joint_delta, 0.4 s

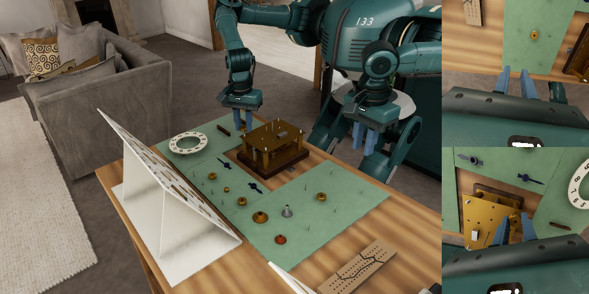R joints 106 18 -111 86 -73 76 -146, 488 -51 118, 0 0 -100, 50 -87 0, 24. L joints 121 64 -115 117 -76 88 -137, 393 286 172, 0 0 -100, -10 -99 0, 22. Torso joints 348. Base. Camera 976 634 621, -42 -72 -56, -82 56 -10

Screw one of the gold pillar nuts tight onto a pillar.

R496499496504491493506477 B500500500
